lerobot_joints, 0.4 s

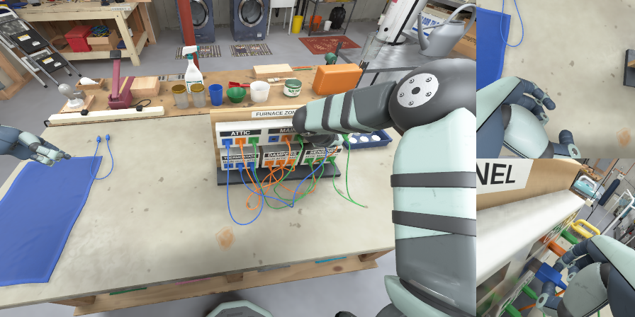R joints 130 13 18 95 59 2 68, 582 -354 195, 39 -4 -92, 9 -99 8, 5, tips 14 26 91, 15 49 92, 5 38 52, -8 36 47. L joints 162 49 17 90 54 -56 4, 461 327 349, -20 -80 -57, -58 -37 72, 19, tips 14 -17 90, 14 -62 91, 5 -36 63, -9 -34 55. Torso joints 827. Base. Head -7 49. Camera 132 -9 677, 65 -8 -75, -12 -99 0
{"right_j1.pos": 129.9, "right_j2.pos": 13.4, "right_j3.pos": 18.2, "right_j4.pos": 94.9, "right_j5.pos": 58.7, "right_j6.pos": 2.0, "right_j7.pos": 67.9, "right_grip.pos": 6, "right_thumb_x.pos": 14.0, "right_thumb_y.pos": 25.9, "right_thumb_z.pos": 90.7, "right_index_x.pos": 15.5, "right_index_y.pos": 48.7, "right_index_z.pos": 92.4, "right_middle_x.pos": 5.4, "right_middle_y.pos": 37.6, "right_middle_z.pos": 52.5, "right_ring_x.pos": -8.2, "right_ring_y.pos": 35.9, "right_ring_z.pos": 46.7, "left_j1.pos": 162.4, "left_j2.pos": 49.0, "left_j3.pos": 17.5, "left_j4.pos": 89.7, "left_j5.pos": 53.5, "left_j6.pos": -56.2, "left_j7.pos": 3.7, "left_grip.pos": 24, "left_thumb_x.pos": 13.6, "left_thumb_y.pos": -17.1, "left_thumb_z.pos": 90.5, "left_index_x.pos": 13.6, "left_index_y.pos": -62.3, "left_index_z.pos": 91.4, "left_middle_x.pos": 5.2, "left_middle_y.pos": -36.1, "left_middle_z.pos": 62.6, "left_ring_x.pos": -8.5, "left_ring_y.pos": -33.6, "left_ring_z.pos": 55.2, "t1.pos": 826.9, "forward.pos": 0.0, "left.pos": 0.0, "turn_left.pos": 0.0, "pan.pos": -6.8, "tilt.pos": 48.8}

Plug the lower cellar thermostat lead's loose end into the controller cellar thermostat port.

{"right_j1.pos": 129.8, "right_j2.pos": 13.3, "right_j3.pos": 18.2, "right_j4.pos": 94.7, "right_j5.pos": 58.7, "right_j6.pos": 2.0, "right_j7.pos": 67.8, "right_grip.pos": 0, "right_thumb_x.pos": 17.3, "right_thumb_y.pos": 37.7, "right_thumb_z.pos": 84.8, "right_index_x.pos": 17.1, "right_index_y.pos": 37.7, "right_index_z.pos": 85.4, "right_middle_x.pos": 5.4, "right_middle_y.pos": 37.6, "right_middle_z.pos": 52.4, "right_ring_x.pos": -8.2, "right_ring_y.pos": 35.9, "right_ring_z.pos": 46.6, "left_j1.pos": 162.2, "left_j2.pos": 48.9, "left_j3.pos": 17.4, "left_j4.pos": 89.5, "left_j5.pos": 53.5, "left_j6.pos": -56.2, "left_j7.pos": 3.6, "left_grip.pos": 24, "left_thumb_x.pos": 13.1, "left_thumb_y.pos": -16.8, "left_thumb_z.pos": 90.6, "left_index_x.pos": 13.2, "left_index_y.pos": -62.3, "left_index_z.pos": 91.3, "left_middle_x.pos": 5.2, "left_middle_y.pos": -36.1, "left_middle_z.pos": 62.3, "left_ring_x.pos": -8.5, "left_ring_y.pos": -33.6, "left_ring_z.pos": 55.3, "t1.pos": 826.9, "forward.pos": 0.0, "left.pos": 0.1, "turn_left.pos": 0.0, "pan.pos": -6.7, "tilt.pos": 48.8}
